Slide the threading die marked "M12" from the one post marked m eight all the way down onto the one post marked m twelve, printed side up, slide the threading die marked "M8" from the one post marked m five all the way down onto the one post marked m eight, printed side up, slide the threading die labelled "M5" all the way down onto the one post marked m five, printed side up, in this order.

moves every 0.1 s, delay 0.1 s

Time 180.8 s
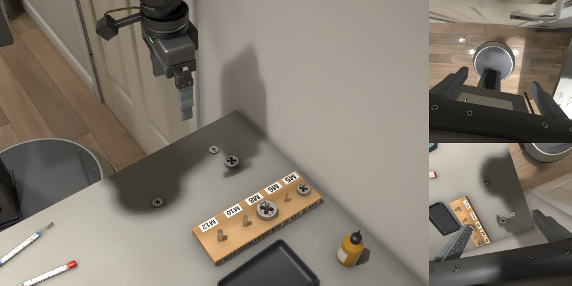C549 R480626388500600500457500590110e432543351 L416585500500600500543500410110e379514553

hold
R500502500 L500502500
R500509500e500509500 L500509500e500509500
R500518500e500518500 L500518500e500518500
R500526500e501525500 L500526500e501525501
R500528500e501526499 L500528500e502526502
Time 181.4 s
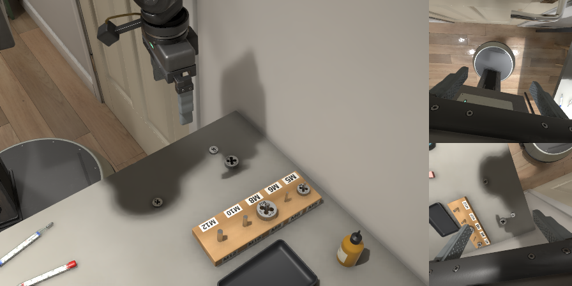C549 R480631388500600500457500590110e432549351 L416590500500600500543500410110e379520554

R500526501e501525499 L500526500e502525501
R500523501e500523500 L500523501e500523501
R499519500e499522500 L499520500e498522499
R499513500e498517501 L499514500e496517498
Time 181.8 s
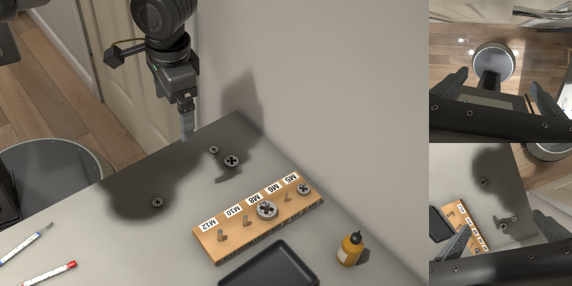C549 R480640389500600500457500590110e433556351 L416599499500600500543500410110e380527554

R500505500e498508501
hold
hold
hold
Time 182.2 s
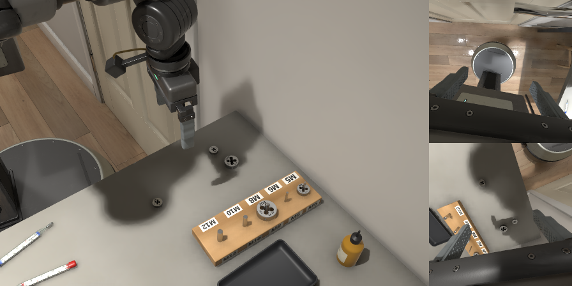C549 R480643388500600500457500590110e432560351 L416602499500600500543500410110e378532553

hold
R506503497500491500460e500492506
R513505492500481500460e503489510
R524507485500471500460e509493512 L500500501
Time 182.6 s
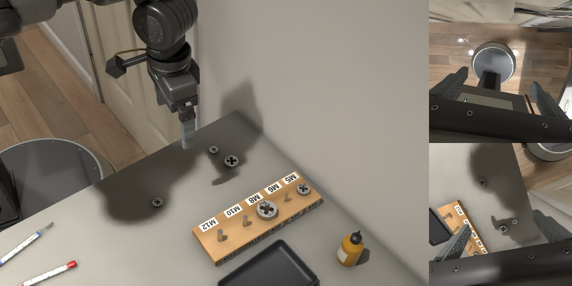C549 R481643388500600500454500589109e432560352 L416602499500600500543500410110e379532553

R532510481500465500460
R540514476500459500470
R543515474500456500500
R545515473500453499500
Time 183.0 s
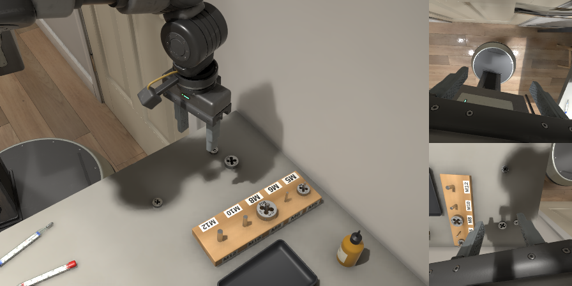C549 R492647381499600500419499559051e438558357 L416602500500600500543500410110e379532553

R544515474500452499500
R544518474500453499500
R542522475500455499500
R536527478500460499500
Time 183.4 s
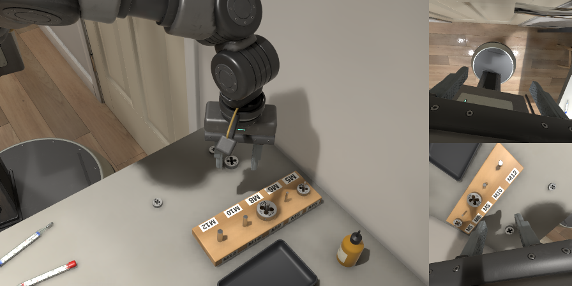C549 R510653371499600500400499498050e450561367 L416602500500600500543500410110e379532553

R529530482500464499500
R518527488500473499500
R509521494500482499500
R503511499500491499500
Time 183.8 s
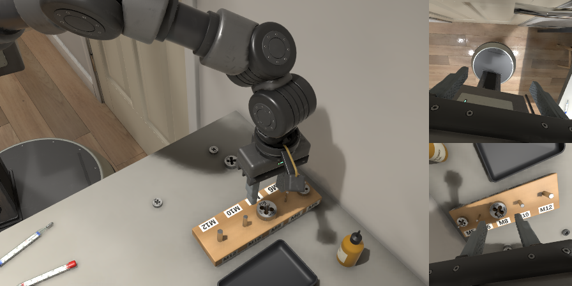C549 R522664364499600500413499451050e461570374 L416602500500600500543500410110e379532553

R501504500
hold
hold
hold
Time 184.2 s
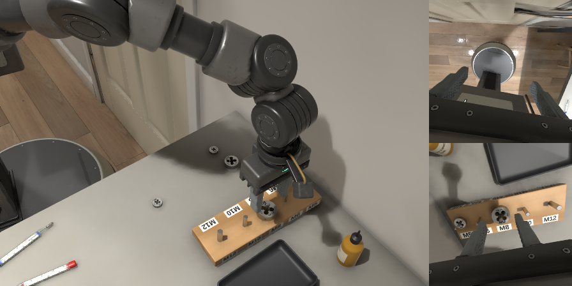C549 R523667363500600500417500445050e462572374 L416602500500600500543500410110e379532553

R499505500
R499511500
R499518500
R499520500
R499518500
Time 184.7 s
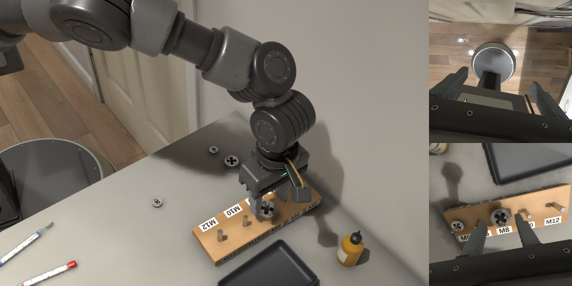C549 R523671363500600500417500445050e462574374 L416602500500600500543500410110e379532553

R500512501
hold
hold
R500500500
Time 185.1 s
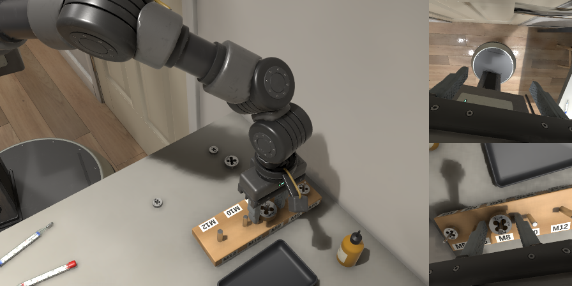C549 R523677363499600500417500445050e464577373 L416602500500600500543500410110e379532553

R499500500500500500460
R499500500500500500460
R500499500500500500460
R500499500500500500460
R500500500500500500490
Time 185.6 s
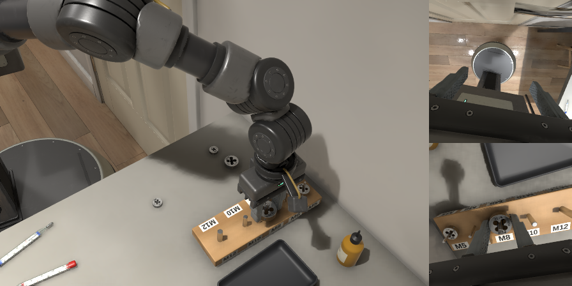C549 R523677363499600500417500445037e464577373 L416602500500600500543500410110e379532553

R500500500500500500490
R500499500500500500490
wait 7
R499499501
hold
hold
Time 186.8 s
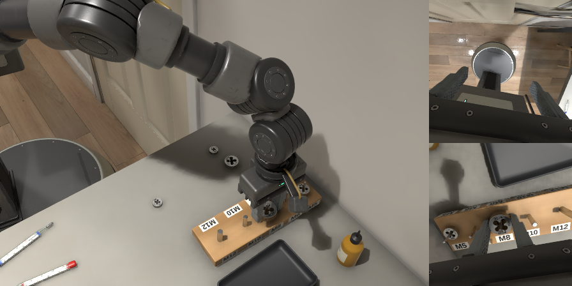C549 R523676363499600500417500445037e464577373 L416602500500600500543500410110e379532553

hold
R500493500
R500486500
R500478500
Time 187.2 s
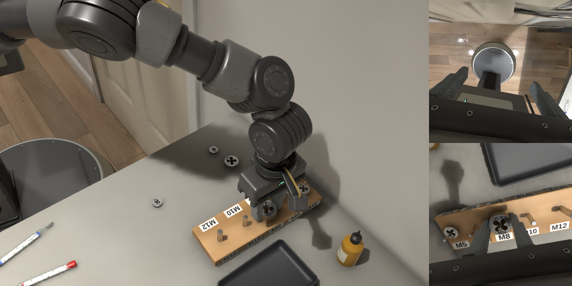C549 R523675363499600500417500445037e463576373 L416602499500600500543500410110e379532553

R498475500
R492473495
R483475489
R471483481
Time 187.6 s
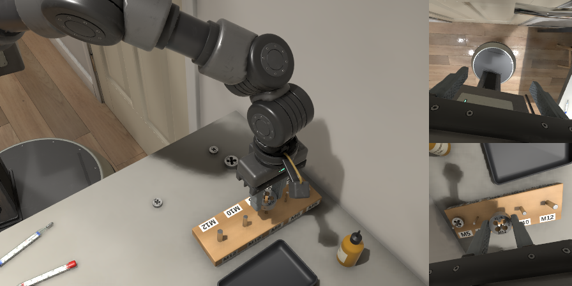C549 R520664362500600500417500445037e458568372 L417602500500600500543500410110e379532553

R461493475
R459500474
R463503476
R474506484
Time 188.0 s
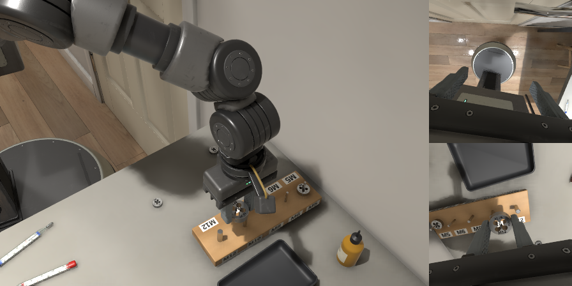C549 R506663353500600500417500445037e449565363 L416602499500600500543500410110e379532553

R483509491
R492506496
hold
hold
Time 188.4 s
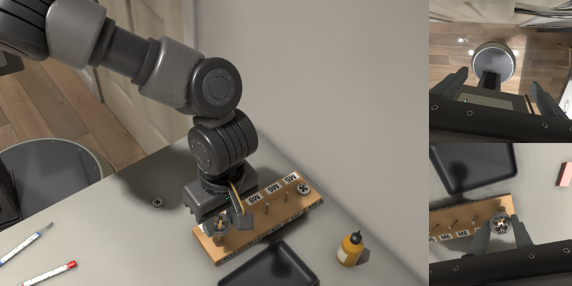C549 R501666349500600500417500445037e444565357 L416602500500600500543500410110e379532553

hold
R501504500
R501508500
R500510499
R500507500
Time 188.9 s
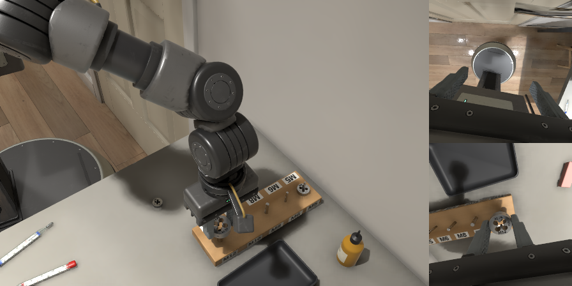C549 R501668349499600500417500445037e444566357 L416602500500600500543500410110e379532553

R499506500
R500506501
R500509500
R500512500
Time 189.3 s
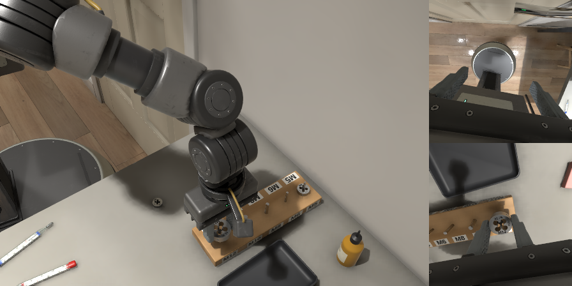C549 R501670349500600500417500445037e445567356 L416602500500600500543500410110e379532553

R500513500
R500512500
R499509500
R500505500
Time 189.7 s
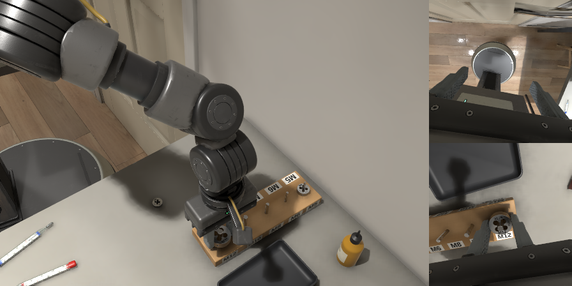C549 R501676349499600500417500445037e446570356 L416602500500600500543500410110e379532553

R500502500
hold
hold
R499500500500500500514
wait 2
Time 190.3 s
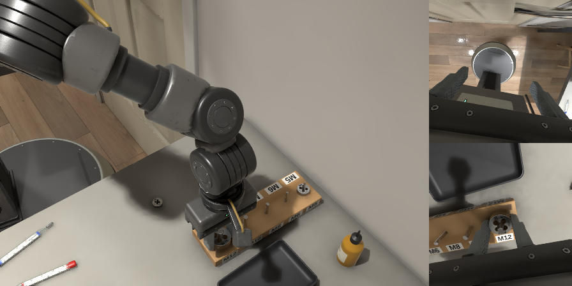C549 R501677349499600500417500445037e447572355 L416602500500600500543500410110e379532553

hold
hold
hold
R500492500500500500489
R501483501
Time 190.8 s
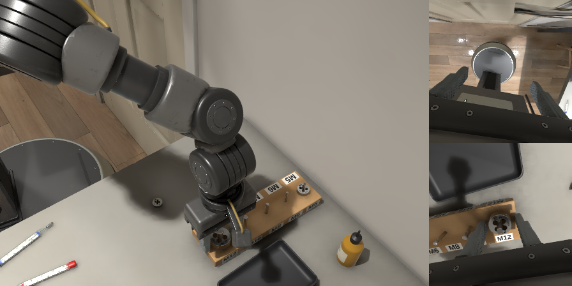C549 R501677349499600500417500445051e447572355 L416602500500600500543500410110e379532553

R505472504
R511467508500501500500
R526474517502507501500
R537489526504515502500
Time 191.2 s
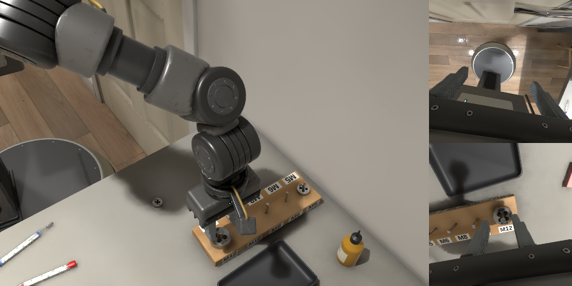C549 R503667350500600500416500445040e446566358 L416602499500600500543500410110e379532553

R545499531507524503500 L501500500
R547501532510531504500
R547500533512536503500
R546499532513538501500
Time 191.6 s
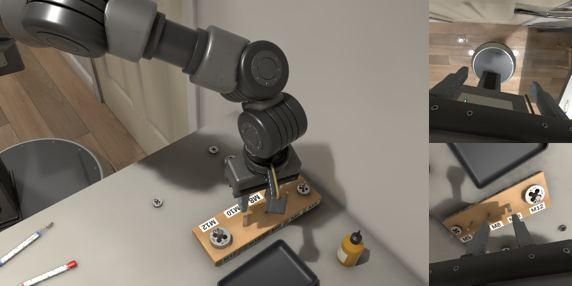C549 R521664363497599512403499478040e461575370 L417602500500600500543500410110e379532553

R545500531513538499500
R542502527512537498500
R532505520510532497500
R521506512508525496500
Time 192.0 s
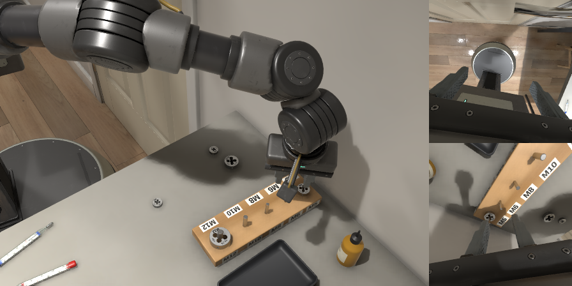C549 R538665375507596527404499528040e467586373 L416602500500600500543500410110e379532553

R510504505505515497500
R504501501
hold
hold
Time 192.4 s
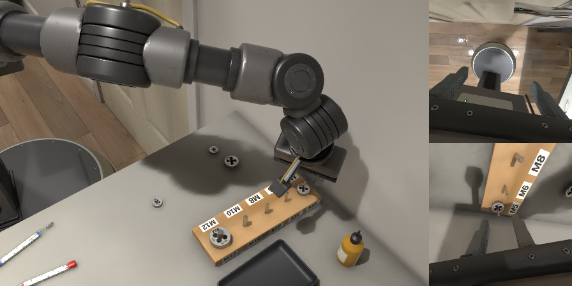C549 R542667377515594531410499544040e466588370 L416602499500600500543500410110e379532553

hold
R499505499
R499512499
R500518499
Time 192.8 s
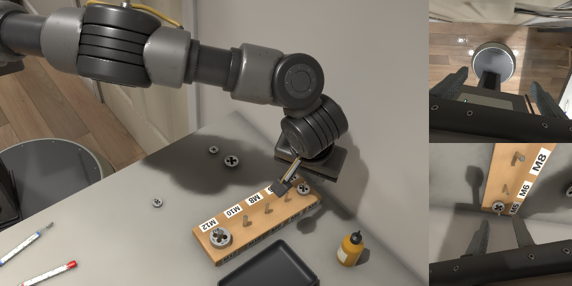C549 R542667377515594531410500544040e466588370 L416602500500600500543500410110e379532553

R500520500
R500517500
R500512500
hold
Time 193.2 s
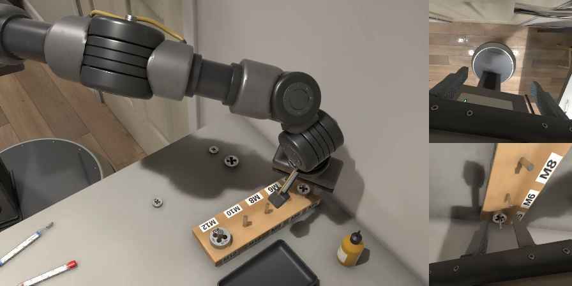C549 R542675377515594531410500544040e467592369 L416602500500600500543500410110e379532553

hold
hold
R499500500500500500460
hold
hold
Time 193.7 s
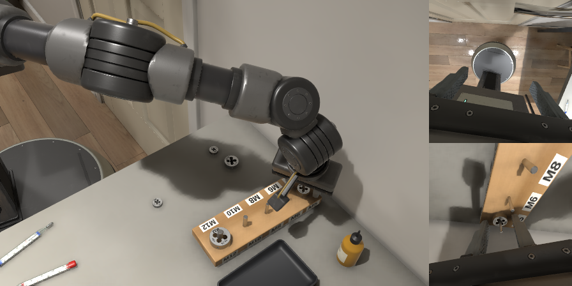C549 R542676377515594531410500544040e467593369 L416602500500600500543500410110e379532553

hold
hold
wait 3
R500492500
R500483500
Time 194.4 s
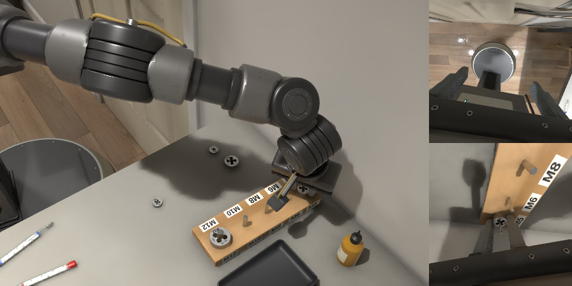C549 R542676377515594531410500544024e467593369 L416602500500600500543500410110e379532553

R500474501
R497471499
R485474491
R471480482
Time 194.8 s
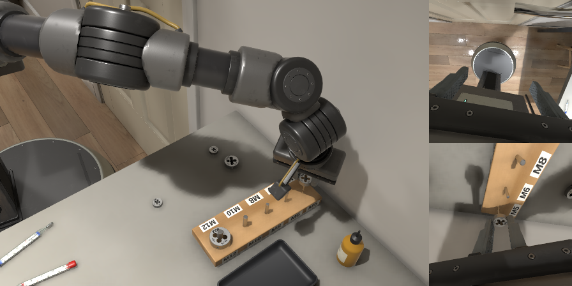C549 R541666376515594530410500544025e466588369 L416602500500600500543500410110e379532553

R461489474
R459498472
R467506479
R478510487
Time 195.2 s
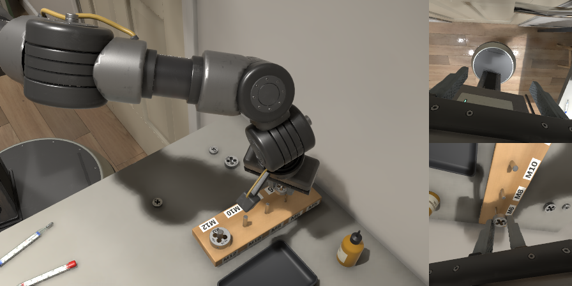C549 R526663366516594531410500545024e451584353 L416602499500600500543500410110e379532553

R490508495
hold
hold
hold
hold
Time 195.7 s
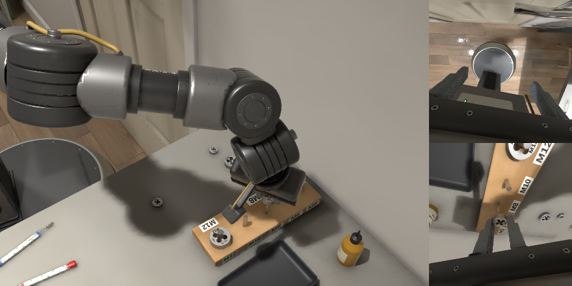C549 R523665364515594531410500544024e450585351 L416602500500600500543500410110e379532553

hold
R500500499
hold
R499500499
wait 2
